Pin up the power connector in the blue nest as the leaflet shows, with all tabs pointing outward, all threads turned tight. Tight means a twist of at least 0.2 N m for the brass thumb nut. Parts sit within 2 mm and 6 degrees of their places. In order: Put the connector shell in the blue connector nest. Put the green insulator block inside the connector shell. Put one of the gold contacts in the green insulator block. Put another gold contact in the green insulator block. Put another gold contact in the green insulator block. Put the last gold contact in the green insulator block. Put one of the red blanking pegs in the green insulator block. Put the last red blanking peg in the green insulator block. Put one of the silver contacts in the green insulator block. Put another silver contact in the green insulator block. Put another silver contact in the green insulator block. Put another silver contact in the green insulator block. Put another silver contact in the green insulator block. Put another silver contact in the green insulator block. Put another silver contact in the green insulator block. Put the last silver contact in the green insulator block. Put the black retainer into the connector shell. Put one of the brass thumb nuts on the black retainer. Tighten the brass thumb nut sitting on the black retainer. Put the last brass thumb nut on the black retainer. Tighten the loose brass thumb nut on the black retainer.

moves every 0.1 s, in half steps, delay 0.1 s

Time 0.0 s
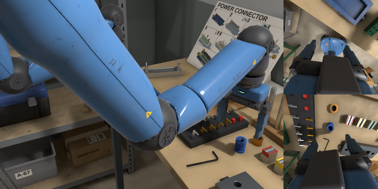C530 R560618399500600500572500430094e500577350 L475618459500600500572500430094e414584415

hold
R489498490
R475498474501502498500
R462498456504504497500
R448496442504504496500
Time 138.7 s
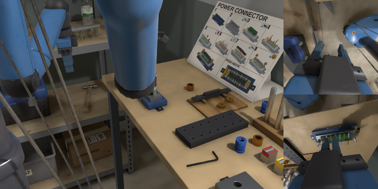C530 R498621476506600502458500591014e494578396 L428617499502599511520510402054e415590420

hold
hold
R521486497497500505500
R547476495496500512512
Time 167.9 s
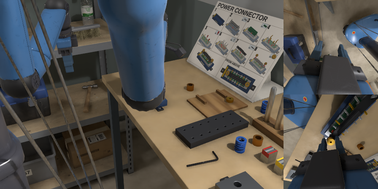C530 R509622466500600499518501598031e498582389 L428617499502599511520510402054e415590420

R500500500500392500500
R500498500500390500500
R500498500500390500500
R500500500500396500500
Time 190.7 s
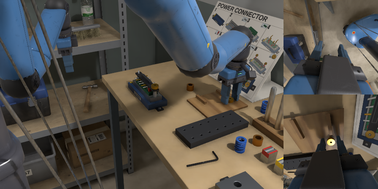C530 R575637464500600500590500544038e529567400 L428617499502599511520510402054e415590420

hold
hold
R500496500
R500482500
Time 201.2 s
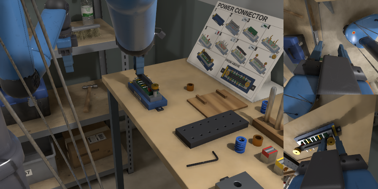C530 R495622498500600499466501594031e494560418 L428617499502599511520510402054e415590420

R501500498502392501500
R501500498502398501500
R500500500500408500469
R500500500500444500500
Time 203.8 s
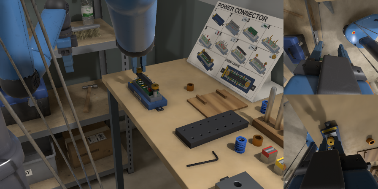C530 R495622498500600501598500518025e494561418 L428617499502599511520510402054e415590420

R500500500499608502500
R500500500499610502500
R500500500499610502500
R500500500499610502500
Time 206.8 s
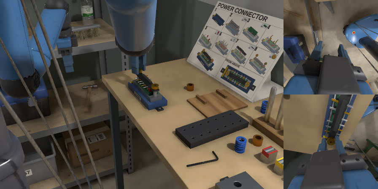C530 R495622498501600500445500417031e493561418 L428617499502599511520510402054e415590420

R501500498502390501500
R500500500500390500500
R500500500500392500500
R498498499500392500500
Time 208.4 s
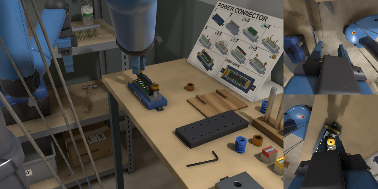C530 R495622498499600499537501593031e494560418 L428617499502599511520510402054e415590420

R500498500503392499500
R500498500503392499500
R501500498500390500500
R500500500500390500500
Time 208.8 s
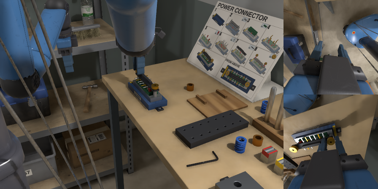C530 R495622498500600500456500590031e494561418 L428617499502599511520510402054e415590420

R500500500500396500500
R500498500500408500469
R500498500500446500500
R500498500500482500500
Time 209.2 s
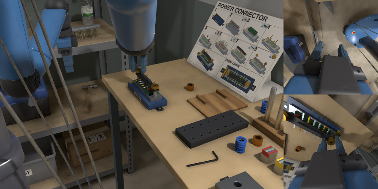C530 R495622498500600499406500533031e494560418 L428617499502599511520510402054e415590420

hold
hold
hold
hold
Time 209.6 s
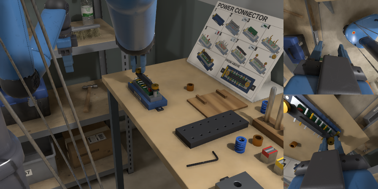C530 R495622498500600499403500525025e494560418 L428617499502599511520510402054e415590420

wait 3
R501500498
hold
hold
R501500498500540500500
R501500498500582500500
R501500498500600500500
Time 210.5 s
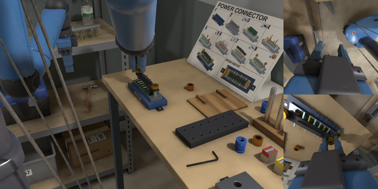C530 R495622498500600499411500545025e494560418 L428617499502599511520510402054e415590420

R501500498500606500500
R501500498500610500500
R501500498500610500500
R501500498500610500500
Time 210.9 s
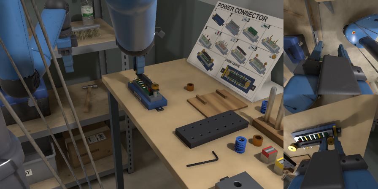C530 R495622498500600499472500596025e494561418 L428617499502599510520510402054e415590420

R501500498500610500500
R501500498500608500500
R501500498500608500500
R501500498499610502500
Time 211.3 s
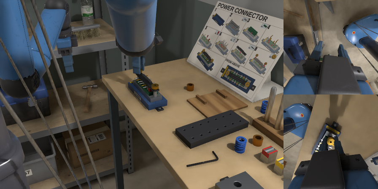C530 R495622498500600500552500585025e494561418 L428617499502599510520510402054e415590420

R501500498499610502500
R501500498500610500500
R501500498500610500500
R501500498499608502500
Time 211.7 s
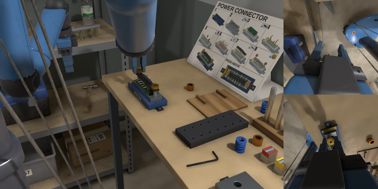C530 R495622498500600501598500518025e494561417 L428617499502599511520510402054e415590420

R501500498499608502500
R501500498499610502500
R501500498500610500500
R501500498500608500500
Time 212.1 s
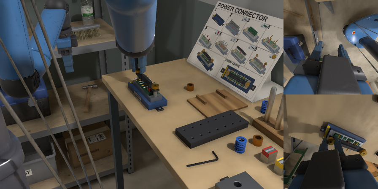C530 R495622498500600500579500439025e494561417 L428617499502599510520510402054e415590420

R501500498500610500500
R501500498500610500500
R501500498500610500500
R501500498500608500500
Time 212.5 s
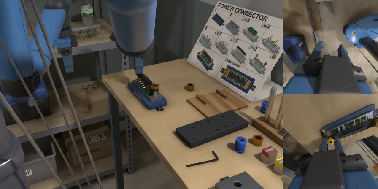C530 R495622498501600500508500400025e494561417 L428617499502599510520510402054e415590420

R501500498500608500500
R501500498500610500500
R501500498500610500500
R501500498500604500500
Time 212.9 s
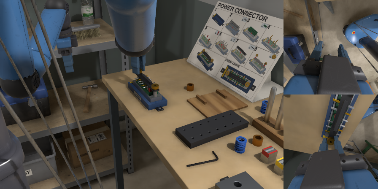C530 R495622498501600500431500427025e493561418 L428617499502599510520510402054e415590420

R501500498500592500500
R501500498500556500500
hold
hold
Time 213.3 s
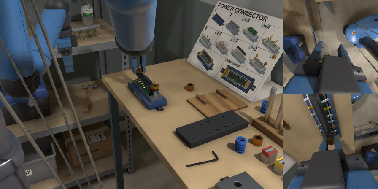C530 R495622498501600499404501474025e493561418 L428617499502599510520510402054e415590420

hold
R501500498500500500510
R501500498500500500506
hold
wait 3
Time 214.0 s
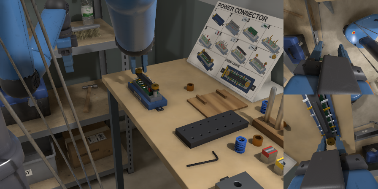C530 R495623497501600499403501474030e494561418 L428617499502599511520510402054e415590420

R500500500502476501500
R500500500500438500500
R500500500500410500500
R500498500500396500500
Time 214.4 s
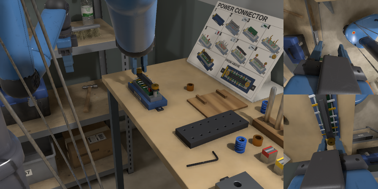C530 R495623497501600500412500453031e494561418 L428617499502599511520510402054e415590420

R500500500500392500500
R498500499500392500500
R498498499500392500500
R500498500500390500500
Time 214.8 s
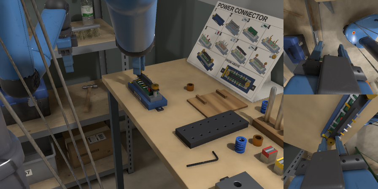C530 R495623498500600500473500404031e494561418 L428617499502599511520510402054e415590420

R500500500500390500500
R500500500500392500500
R500500500500390500500
R500500500500390500500
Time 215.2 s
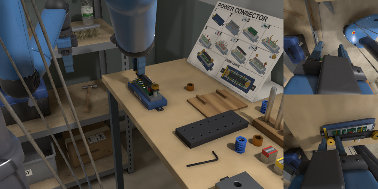C530 R495622498500600500553500415031e494561417 L428617499502599511520510402054e415590420

R500500500500392500500
R500498500500392500500
R500498500500390500500
R501500498502390501500
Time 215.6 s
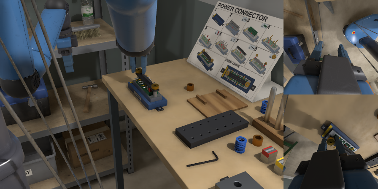C530 R495622498500600500598500483031e494561418 L428617499502599511520510402054e415590420

R501500498502390501500
R498500499501392498500
R498498499501392498500
R500498500500390500500
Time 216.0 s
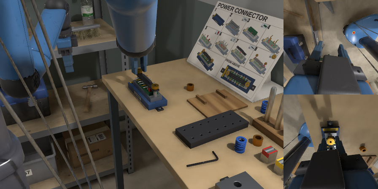C530 R495623498499600500579501562031e494561417 L428617499502599511520510402054e415590420

R500500500500390500500
R500500500501390498500
R500500500501392498500
R500498500500392500500
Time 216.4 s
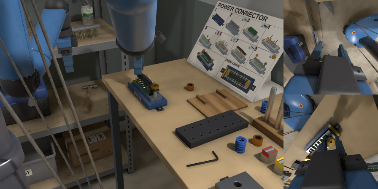C530 R495623498500600500506500600031e494561418 L428617499502599511520510402054e415590420

R500498500500390500500
R501498498500390500500
R500500500500394500500
R500500500502400501500
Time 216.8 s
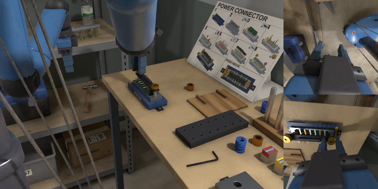C530 R495622497500600499430501572031e494560418 L428617499502599511520510402054e415590420

R500498500502426501469
R501500498500464500500
hold
hold
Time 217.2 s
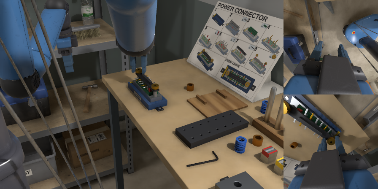C530 R495622497500600499403500525030e494561418 L428617499502599511520510402054e415590420

hold
hold
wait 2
R500500500500542500500
R500500500500584500500
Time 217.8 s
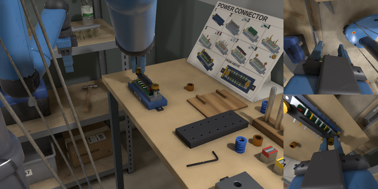C530 R495622497500600499403500525023e494561418 L428617499502599511520510402054e415590420

R500500500500600500500
R503500499500606500500
R503500499500608500500
R503500499500608500500
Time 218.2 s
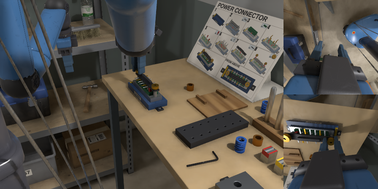C530 R494622498500600500444500583023e494561418 L428617499502599511520510402054e415590420

R503500499500610500500
R503500499500610500500
R501500498499610502500
R501500498499610502500
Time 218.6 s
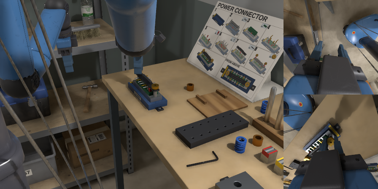C530 R494622498500600500524500597023e494561418 L428617499502599510520510402054e415590420

R501500498500610500500
R502500496500608500500
R502500496500608500500
R502500496499610502500
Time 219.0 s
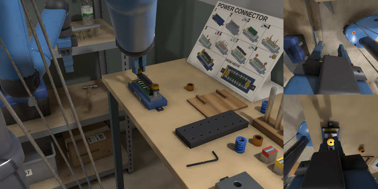C530 R494623498500600500588500548023e494561417 L428617499502599510520510402054e415590420

R502500496499610502500
R501500498499610502500
R501500498499610502500
R499500497500608500500
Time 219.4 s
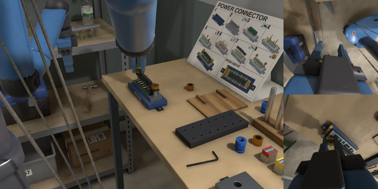C530 R495623498500600500594500466023e494561418 L428617499502599510520510402054e415590420

R499500497500608500500
R499500497501610503500
R501500498501610503500
R501500498499608502500
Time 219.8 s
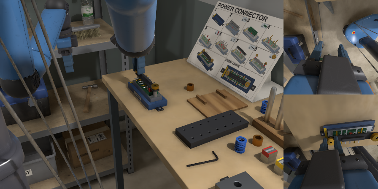C530 R495623498501600500538500407023e494561417 L428617499502599510520510402054e415590420

R501500498500608500500
R501500498500610500500
R500500500500610500500
R500500500500608500500
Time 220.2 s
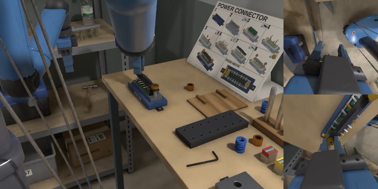C530 R495623498501600500457500410023e494561418 L428617499502599511520510402054e415590420

R500500500500604500500
R500500500500592500500
R500500500500556500500
hold
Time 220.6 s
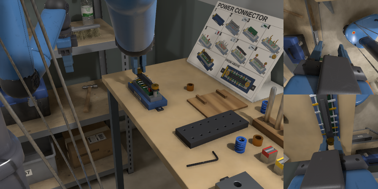C530 R495623497501600500406501466023e494561418 L428617499502599511520510402054e415590420

hold
hold
R500500500500500500510
R500500500500500500508
hold
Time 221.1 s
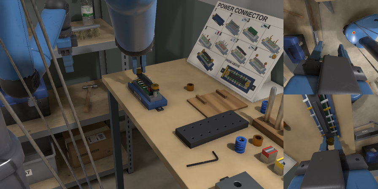C530 R495623497501600500403501474023e494561418 L428617499502599511520510402054e415590420

hold
hold
hold
R500498500500478500500
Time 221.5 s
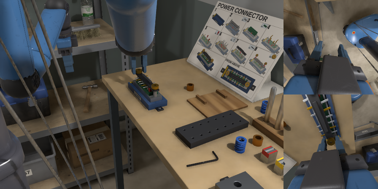C530 R495623498501600499404501474031e493561418 L428617499502599511520510402054e415590420

R500498500500438500500
R500500500500406500500
R500500500500394500500
R500500500500390500500
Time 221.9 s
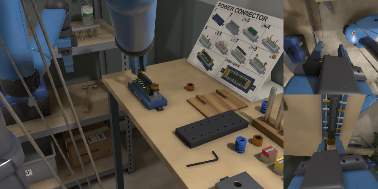C530 R495623498501600500430500429031e493561418 L428617499502599511520510402054e415590420

R501500498500388500500
R501500498500388500500
R500500500500388500500
R500500500500388500500
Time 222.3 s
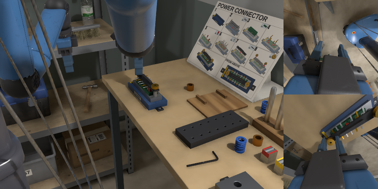C530 R495623498501600500507500400031e494561417 L428617499502599511520510402054e415590420

R500498500500388500500
R500498500500388500500
R498500499500388500500
R498500499500388500500
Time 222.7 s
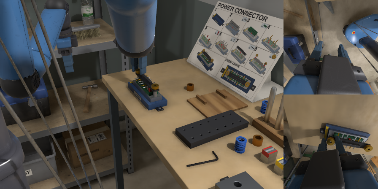C530 R495623498500600501580500440031e494561417 L428617499502599511520510402054e415590420

R500500500500388500500
R500498500500388500500
R500498500500388500500
R500500500500388500500
